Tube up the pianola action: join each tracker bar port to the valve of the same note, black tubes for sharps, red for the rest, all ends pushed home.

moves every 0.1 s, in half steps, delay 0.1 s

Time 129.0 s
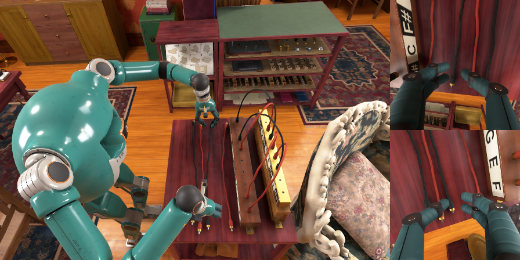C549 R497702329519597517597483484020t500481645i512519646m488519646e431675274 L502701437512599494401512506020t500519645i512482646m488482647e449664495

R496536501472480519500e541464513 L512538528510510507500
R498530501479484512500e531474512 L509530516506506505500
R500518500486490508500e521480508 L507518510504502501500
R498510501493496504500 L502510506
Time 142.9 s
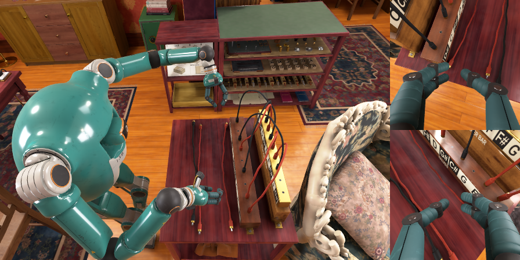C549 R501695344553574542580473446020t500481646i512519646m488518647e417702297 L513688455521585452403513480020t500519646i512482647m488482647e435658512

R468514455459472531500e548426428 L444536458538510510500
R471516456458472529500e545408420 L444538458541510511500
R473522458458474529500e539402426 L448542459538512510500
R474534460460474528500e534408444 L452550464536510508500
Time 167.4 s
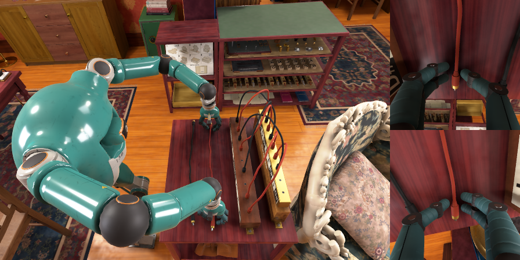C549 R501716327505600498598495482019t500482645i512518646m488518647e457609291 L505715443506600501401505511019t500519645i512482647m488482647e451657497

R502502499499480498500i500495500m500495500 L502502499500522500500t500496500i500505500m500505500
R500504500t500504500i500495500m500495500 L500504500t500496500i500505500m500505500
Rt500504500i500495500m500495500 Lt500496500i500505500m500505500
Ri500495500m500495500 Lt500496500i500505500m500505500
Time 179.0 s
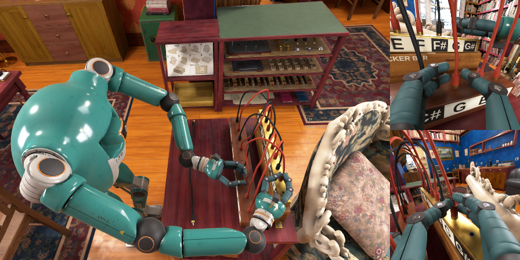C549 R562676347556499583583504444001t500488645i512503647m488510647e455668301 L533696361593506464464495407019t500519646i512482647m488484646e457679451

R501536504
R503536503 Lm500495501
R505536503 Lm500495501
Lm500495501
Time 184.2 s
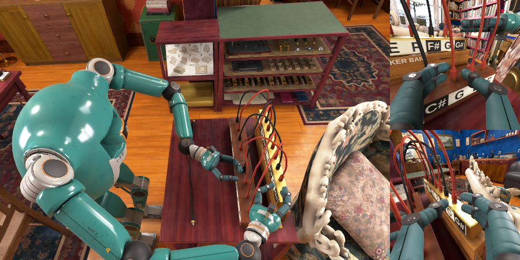C549 R553674334554513583584502446021t500480645i512518646m488518646e447668286 L525694364581507442442499419022t500519646i512482646m488478647e459674466

R456498434477494507500 L481490514508554500500
R456496436479494506500e468460447 L482490509508556500500
R456496436479494508500 L482492509507554502500m500501500
R457496438479494508500 L483496513509552502500
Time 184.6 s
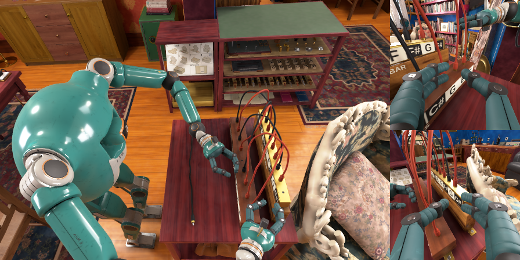C549 R543673320550529582586498449021t500481645i512518646m488518646e440660273 L521691366552511415415503448020t500519646i512482646m488481646e457668479

R456500442477494507500 L482494516511552501500
R455500446477494507500 L479492521513550500500
R452506464474494510500 L473494535519540501500
R449516483470494511500 L468500553528530502500
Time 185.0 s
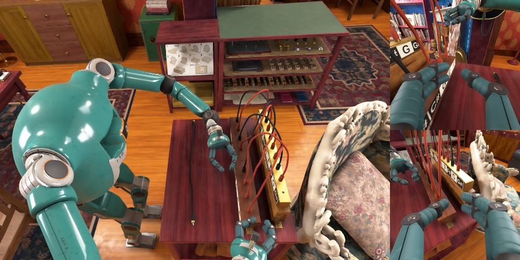C549 R533673307545545577588494453021t500481645i512518646m488518646e433652264 L516690370518520404402505482020t500519646i512482646m488482646e453674479

R444524508466492512500 L463504573540518501500
R439530528464490513500 L459510589548510501500e503392576
R438534539462490513500 L458512600552504499500
R438538543460490514500 L457514604554500499500
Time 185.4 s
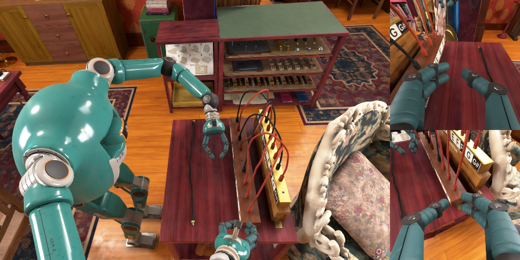C549 R520679310535568565591491460021t500481645i512518646m488518646e426644258 L507692387508549413400508496020t500519646i512482646m488482646e455657491

R438538545460490514500 L457512602556500498500
R438538545460490514500 L457514602556500498500
R438538545462492513500 L457514602556500498500
R436540546462492513500 L457514602556500498500
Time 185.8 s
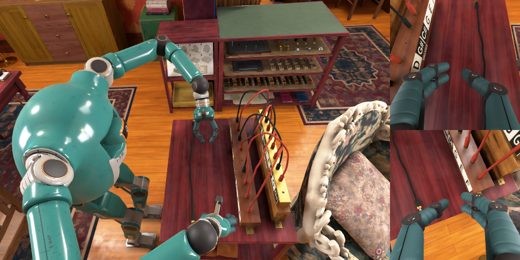C549 R506688319524587543595489470021t500481645i512518646m488518646e426638257 L498695410509579440401511499020t500519646i512482646m488482646e451636503

R436540546460490514500 L458514600556500498500
R438542545463490515500e543502527 L458518598554500499500e484458511
R443546540464492513500 L462526590549500503500
R450550535468494511500 L467532578543500504500
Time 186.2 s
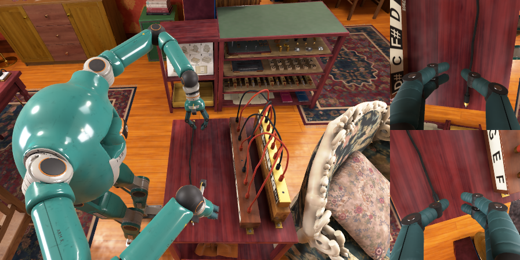C549 R492698327512598518597491479021t500481645i512518646m488518646e433638261 L489699433511596476401512503020t500519646i512482646m488482646e445624508

R460548528474494510500 L473538564533500507500
R469544522481494508500 L479538548525498507500
R480534516487496506500 L484532532516498506500
R486524510492498502500 L490522517509500504500
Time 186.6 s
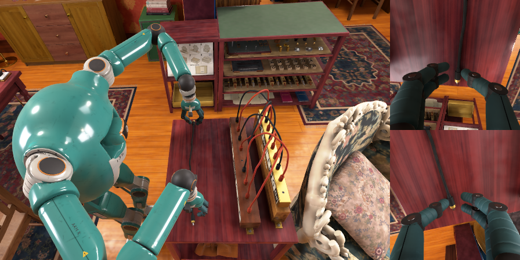C549 R483708333506600500599494484021t500481645i512518646m488518646e441643268 L483707447507600499400507504020t500519646i512482646m488482646e445624509

R495512504496500501500 L496512509505500503500
R498506501
hold
hold
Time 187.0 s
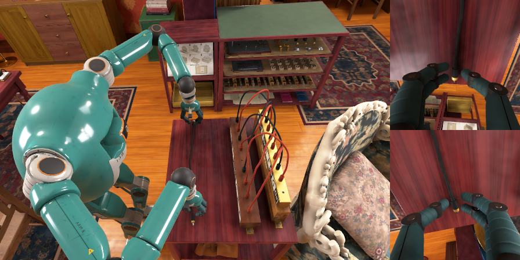C549 R482710333505600497599495485021t500481645i512518646m488518646e443645270 L482709448505600502400505504020t500519646i512482646m488482646e445625508

hold
R498502501500492500500 L501504498
R498506499500484500500 L501508498
R498512499500476500500 L501512498
R498516499500472500500 L502516499500502500500
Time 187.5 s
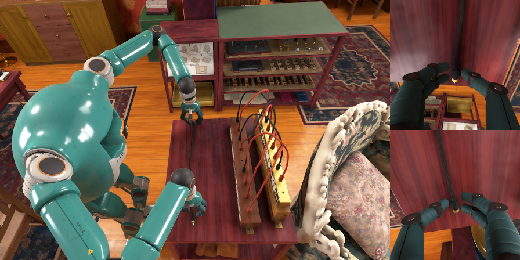C549 R482711333505600498600495493021t500481645i512518646m488518646e443645270 L482710448505600502400505504020t500519646i512482646m488482646e446626508

R498520499500478500500 L502520499
R499524498500488500500 L502522499
R500520500500494500500 L500520500
R500512500 L500514500
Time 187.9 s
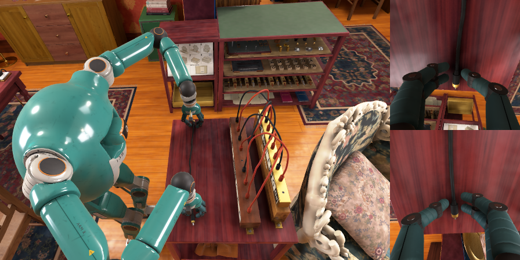C549 R482715333505600498600495507021t500481645i512518646m488518646e442647270 L483715448505600502400505505020t500519646i512482646m488482646e447628507

R500506500 L500506500
hold
Rt500500501
hold
R502504499499498498500t500502501i500496500m500496500 L500504500500502500500t500496500i500504500m500503500
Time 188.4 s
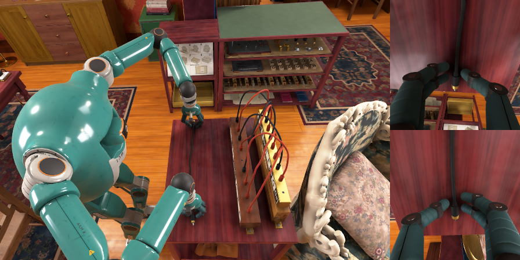C549 R481716333505600498600495508020t500482645i512518646m488518646e442647270 L483715448505600501400505505020t500519645i512482646m488482646e447629507

R502502499499486498500t500504500i500495500m500495500 L502502499500514500500t500495500i500505500m500504500
R502502499500474500500t500504500i500495500 L502500499499526498500m500504500e498492501
R502504499500480500500t500505500i500495500m500495500 L502502499499520498500t500495500i500505500m500504500
R502504499t500504500i500495500m500495500 L500504500500508500500t500495500i500505500m500504500
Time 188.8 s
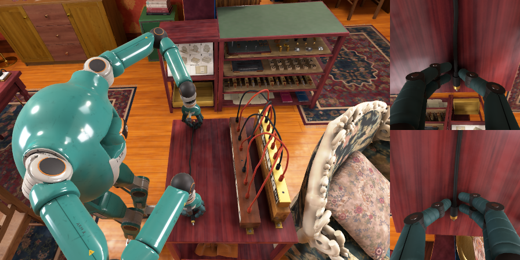C549 R481716333505600499598495520012t500485645i512514647m488514646e442647270 L483715448506600501402505517011t500514645i512487647m488486646e447628507

R500506500t500504500i500495500m500495500 L500504500t500495500i500505500m500504500
Rt500504500i500495500m500500499 Lt500498500i500505500m500502500
Rt500499500i500495500m500501500 Lt500501500i500506500m500499500
Ri500494500 Li500506500
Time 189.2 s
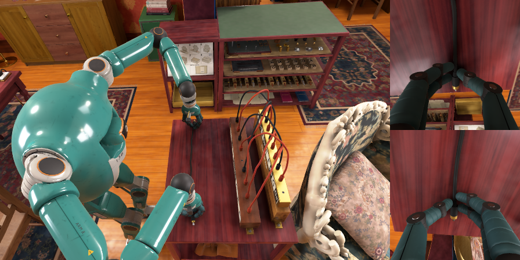C549 R481716333505600499598495521006t500487646i512509647m488512647e442647270 L483715448505600501402505518006t500512646i512490647m488488647e447628507

Ri500493499 Li500507499
Ri500493499 Li500508499
Rt500503499i500495498m500496499 Lt500495498i500506497m500504499
Rt500512495i500490495m500490496 Lt500493498i500506497m500505499
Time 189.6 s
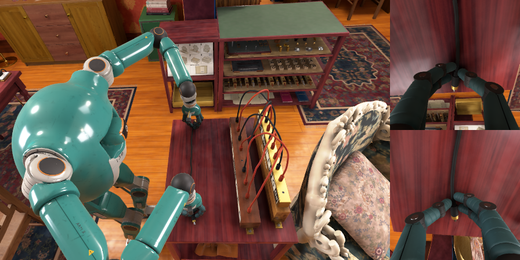C549 R482716333505600499598495521006t500486645i512506648m488513647e442647270 L483715448506600500402506518006t500514646i512494648m488487647e447628507

Rt500520491i500484491m500484493 Lt500493497m500505498
Rt500522489i500482490m500484492 Lt500492497i500506497m500505498
Ri500483491 Lt500492497i500507497
R501502498t500520490 L500502500500500500500t500491496i500508496m500505498
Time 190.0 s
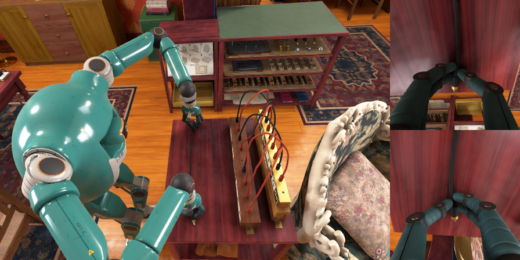C549 R481716333505600499598495521002t500488644i512505647m488510646e442647270 L483715448506600500402505518004t500513645i512494647m488489646e447628507

R502496499506500500500m500485493 L500498500494500500500t500490496i500509496m500506498
R502488499515500500500 L501488498486500502500t500489496m500507498
R502474499525502501500t500518491i500485492m500487494 L503474495473498502500t500489495i500510495m500507497
R506464500537502504500t500512495i500490495m500491497 L504466491463498500500t500488495m500508497
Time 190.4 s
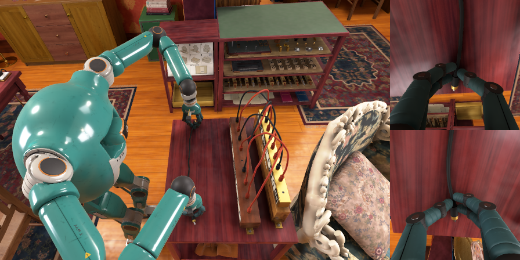C549 R482714333505600507598494520002t500488644i512504647m488510646e440646268 L483714447505600493402506518003t500512645i512494647m488489646e445627509

R512458497547502503500t500508497i500492497m500494498 L507460488452496499500t500487494i500511495m500509496
R517456495554504501500 L511458482446494499500i500512495
R524458491556506500500i500492496 L516460477443492498500t500486493i500512494m500510496
R530460487554508499500t500509496m500493497 L517464472443490496500t500485493i500513494
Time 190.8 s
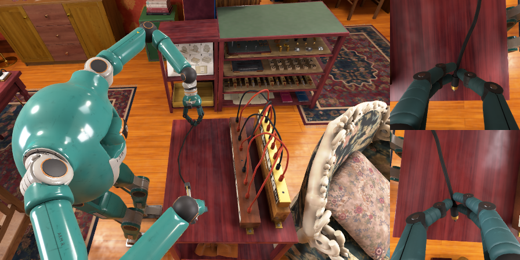C549 R485705334504591542598489514003t500487645i512504647m488511646e430642260 L485705443506591458401512511003t500512645i512494647m488489646e434625516

R538462481553510497500 L524468468446488493500t500484493m500511496
R547460476553514497500e472520489 L529472462447484490500t500483492i500514493m500512495e482524511
R558460469551518496500e482526495 L534478453447478490500i500515493
R567458464548520494500 L540482445449472490500t500482491i500515492m500513494
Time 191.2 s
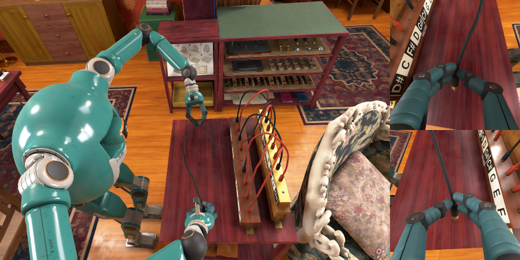C549 R494695330511567573599484500003t500487645i512504647m488511646e421645256 L491697435517566427402519494003t500512645i512494647m488489646e428628520

R574458460546522495500t500511496i500491496m500492497 L542486438452470491500t500481491i500516492e495590497
R578458459546524495500t500509496i500492496m500493497 L544488435454468491500t500480490m500514494e489616491
R579458458544526495500t500512495i500490495m500491496e511556524 L546490435455464490500i500517492e488626481
R581458458540530495500t500514494i500488494m500489495e513568532 L547488434460462491500t500479489i500518491m500515493e497618468
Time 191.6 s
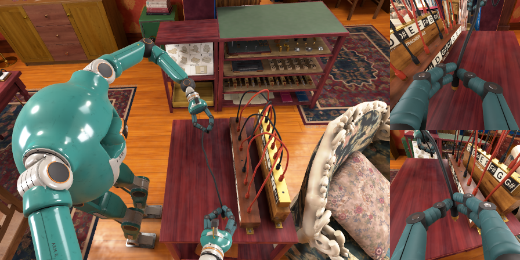C549 R511685322528538588596484477003t500487645i512504647m488511646e421654258 L501693421539536415408519465002t500512645i512494647m488490646e427646520

R583454457534534496500t500516493i500487494m500488495e516560533 L548484430464458492500
R583456455530536497500t500518492i500485493m500486494e520548534 L549482423467454493500
R585452456529538498500t500520490i500483491m500484493 L548482421471452494500
R585454463527538498500t500520489m500483492 L549484423474452497500
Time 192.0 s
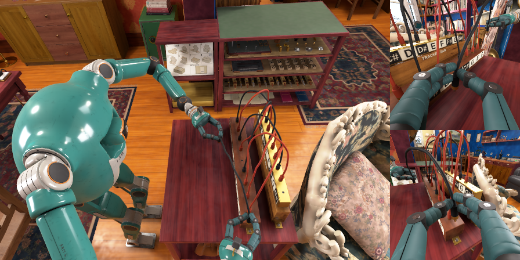C549 R530674312551514585586490450002t500488645i512504647m488510646e425666265 L512689406567511427426510434002t500512645i512495647m488490646e430666511

R578462483523534500500i500482490 L544488431479456498500
R571472508519530501500 L540494443483462499500
R558486543515524500500 L534500459487470500500
R548498571508518500500 L531504472490476501500t500481490i500516491m500513494
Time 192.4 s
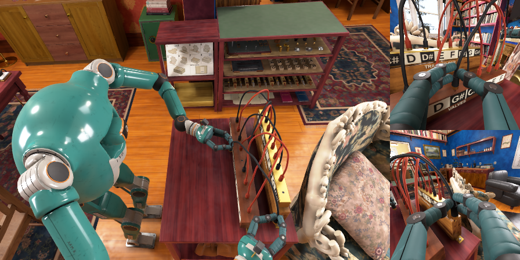C549 R547666310570501572572500430001t500489645i512504647m488510646e431669271 L522687393586500450450499414002t500512645i512495647m488490646e441679492

R540508588506514500500t500518491i500484492m500485493 L530510481494482502500t500487494i500512495m500508497e503536447
R535512592504510501500t500515493i500487493m500487495 L527514486496488501500t500490496i500509496m500506498
R529518579502508501500t500514494i500488494m500488495 L524516489496490501500
R526514559502506501500t500509496i500492496m500492497e523506529 L524512491498492499500
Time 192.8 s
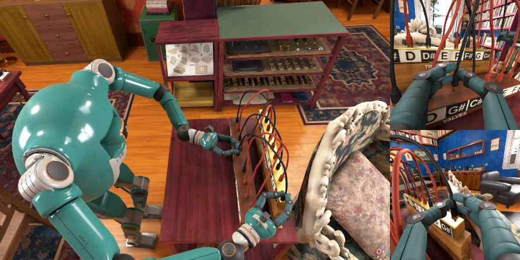C549 R556668329576498565565503424002t500488645i512504647m488511646e437673279 L529689389592499461461494408003t500512645i512494647m488489646e442687480

R519512536e517502522 L519510492
R511510518500502500500t500509496e510502514 L513508494500498500500
R504504507
R501504502
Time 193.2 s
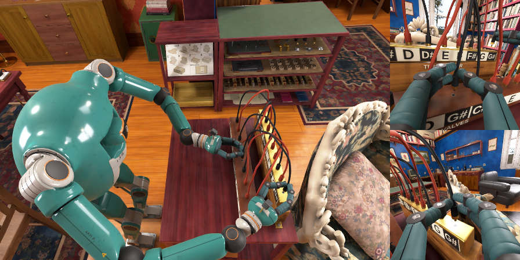C549 R560670336578498563563504422003t500488645i512504647m488511646e441674284 L533691388593498464464494407003t500512646i512494647m488489646e443689475

hold
hold
R499504498 L500504500501500502500
R498510499502500501500 L500508500
R498514499 L501512502501500502500
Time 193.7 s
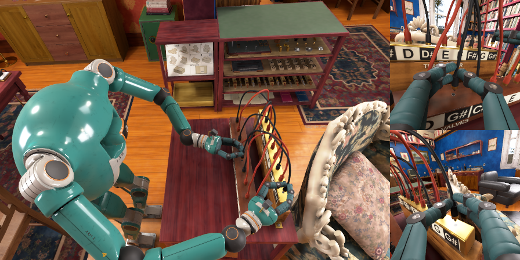C549 R560671335578498563563504422002t500488645i512504647m488511646e441675284 L533691388593498464464494407003t500512646i512494647m488489646e443689474

R500512500 L502514499501500504500
R503510503 L504510499
R503508503 L504508499
R503506503 L504506499
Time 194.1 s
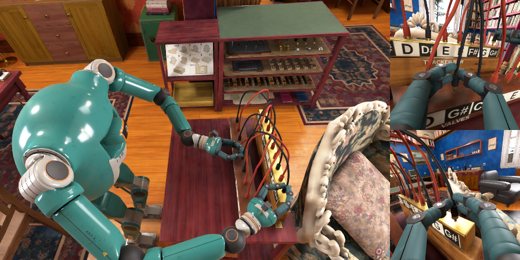C549 R560673336578498563563505423002t500488645i512504647m488511646e441677285 L533694388593500464464493407003t500512646i512494647m488489646e443689474

R502506501 L502506499
hold
Rt500511496i500491496 Lt500488495i500510495m500508497
Rt500513495i500489495m500490496 Lt500486493i500512494m500509496
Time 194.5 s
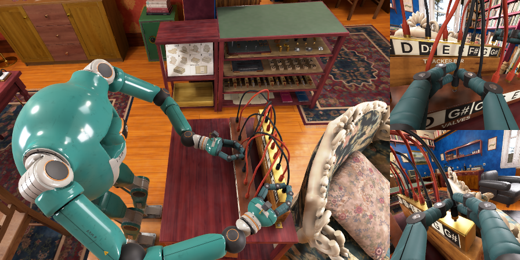C549 R560674336578497563563505422002t500488645i512504647m488511646e441677286 L533694388593500464464494407003t500512646i512494647m488489646e443689474

Rt500515493i500487494m500488495 Lt500484492i500514493m500511495
Rt500518491i500485492m500485493 Lt500481490i500516492m500513494
R500506500t500520490i500483491m500484493 L500506500t500479489i500518491m500515493
R502510499t500521489i500482491m500483492 L499510498t500478488
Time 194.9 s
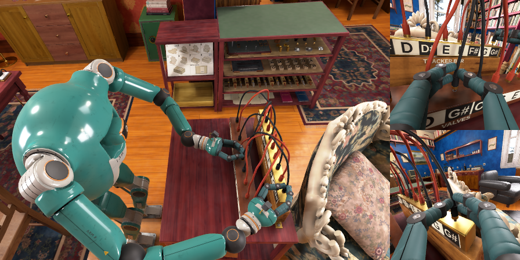C549 R560674336578497563563505422002t500488645i512504647m488511646e441677286 L533695388593500464464494407003t500512645i512495647m488490646e443689474

R502516499 L499514498m500515493
R500520500 L500518500
R500526500 L501526502
R501534498 L501534502
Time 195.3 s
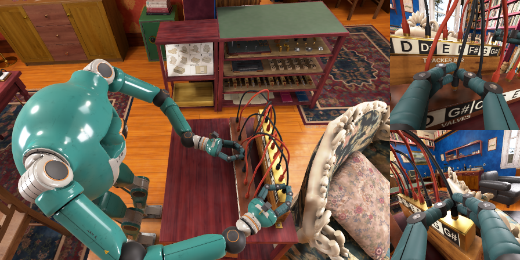C549 R560675336578497563563505423001t500488645i512504647m488510646e441678288 L533695388593499464464494407002t500512645i512495647m488490646e442690473

R503538497 L502532501
R506536498 L503534503
R505536496 L504534505
R502534493 L502534506
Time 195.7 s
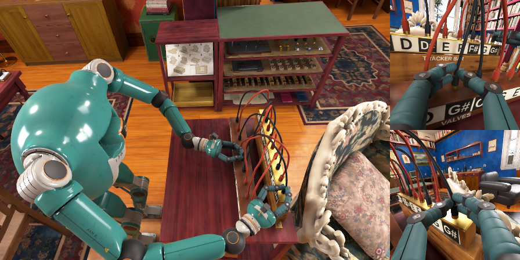C549 R560676336577495563563504423001t500488645i512503647m488510646e441680290 L533697388593498464464494407002t500512645i512495647m488490646e441691472

R505534494
R507532496 L506530505
R505520496 L506520505
R505508496 L503508503
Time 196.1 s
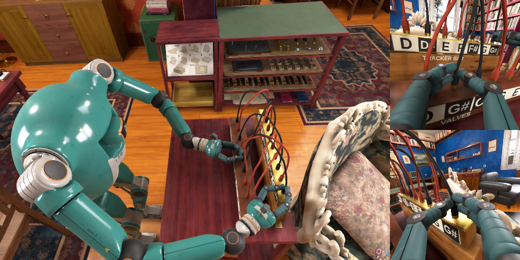C549 R560676336577495563564505423001t500488645i512503647m488510646e441680290 L533697388593498464463493407002t500512645i512495647m488490646e441692472

R505500496 L503500503
R503496497 L503496503
R503500497 L503500503
R503504497 L503504503
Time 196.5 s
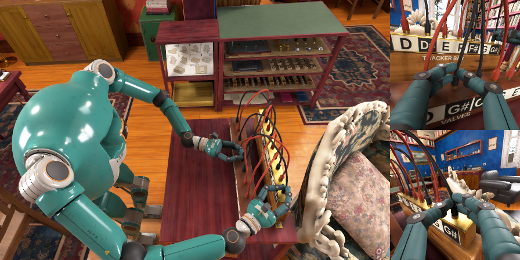C549 R560676336577497563563505423001t500488645i512503647m488510646e441679287 L533697388593500464464493407002t500512645i512495647m488490646e442691473

R501506498 L502506501
hold
Rt500519491i500485492m500485494
Rt500516492i500487493m500487495
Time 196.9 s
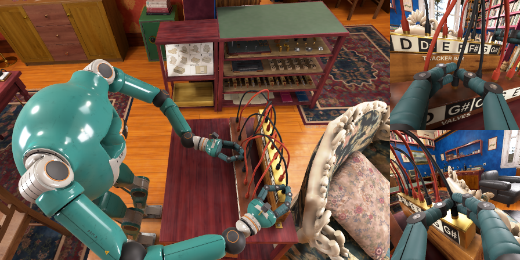C549 R560676336577497563563505423001t500488645i512503647m488510646e441679288 L533697388593500464464494407002t500512645i512495647m488490646e442691473

Rt500517492 Lt500479489
R502504499t500511494i500493495m500492496 L502504501t500485493i500510494m500510496
R501504498t500501498i500505498m500501498 L501502502t500497498i500497498m500500499
R496504495t500494500i500514500m500507500 L495502506t500506500i500488500m500493501
R488502489t500493501i500514501m500508501 L490504507t500508500i500487500m500492501
R474500476t500493501i500511501m500507501 L479500508t500508500m500493501
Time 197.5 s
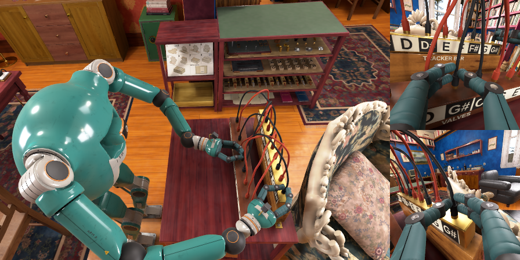C549 R560676335578498563563505423007t500486645i512508645m488512645e440679287 L533697388593500464464494407006t500513645i512492646m488488646e442691474

R459496468t500497500i500505500 L474494510t500504500i500495500m500494501
R443496456m500501500e445498445 L472492510t500501500
R432496445t500501500 L474490510t500499500m500499500
R426496438 L477488507m500501500
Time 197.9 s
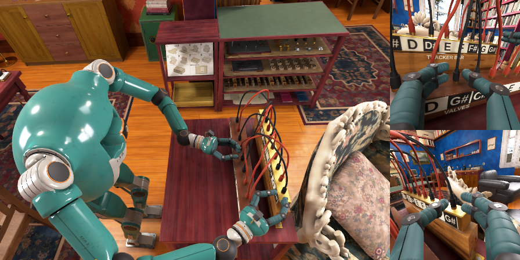C549 R551675328578498563563505422021t500480645i512518646m488518647e432679279 L528695390593500464464494407022t500520645i512482646m488481647e439691477

R423498437 L479488506e497494518
R421496437 L481488508
R421496437 L479488508
R429496442 L474486512
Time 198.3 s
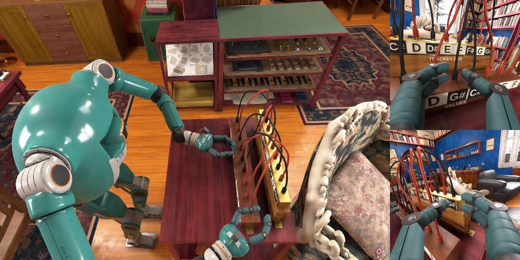C549 R534674315578498563563505422020t500481645i512518646m488518647e415678267 L523692392593500464464494407021t500519645i512482646m488482647e438690481

R440498451e437508485 L466484512
R456500463e452510493 L461486516
R470500475 L459488516
R486500487500500500500 L467490514
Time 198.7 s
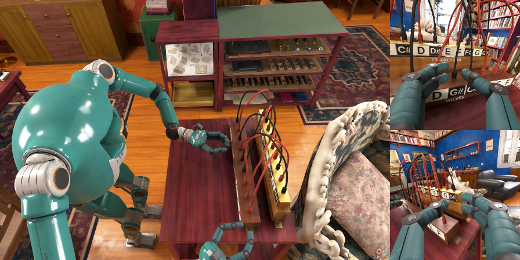C549 R521674304578498563563505423020t500481645i512518646m488518647e401679263 L516689395593501464464494407020t500519645i512482646m488482647e435690485

R496500495 L474494510
L487498506
R500502500 L496498501
L500500500
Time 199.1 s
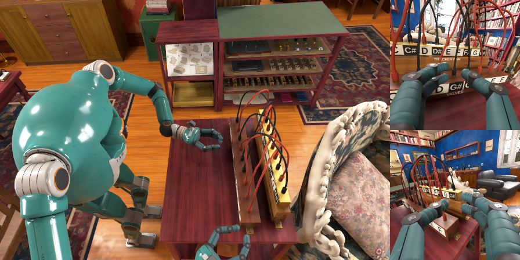C549 R519673303578498563563505423020t500481645i512518646m488518647e399679262 L510687397593501464464494407020t500519645i512482646m488482647e432690489

hold
hold
hold
hold
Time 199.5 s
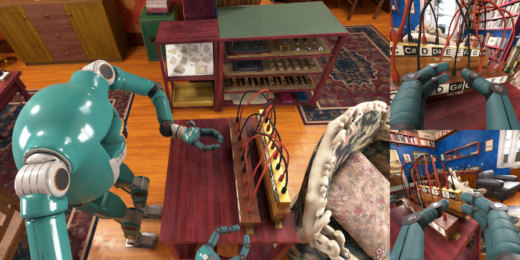C549 R519673303578498563563505423020t500481645i512518646m488518647e399679262 L510687397593500464464494407020t500519645i512482646m488482647e432690489

hold
hold
hold
hold
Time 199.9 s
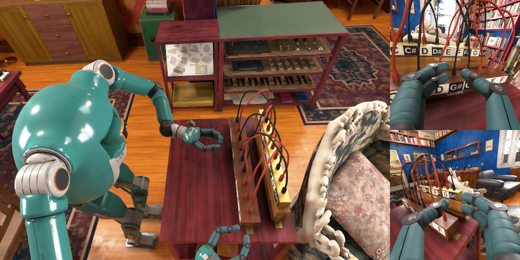C549 R519673303578498563563505423020t500481645i512518646m488518647e399679262 L510687397593500464464494407020t500519645i512482646m488482647e432690489

done
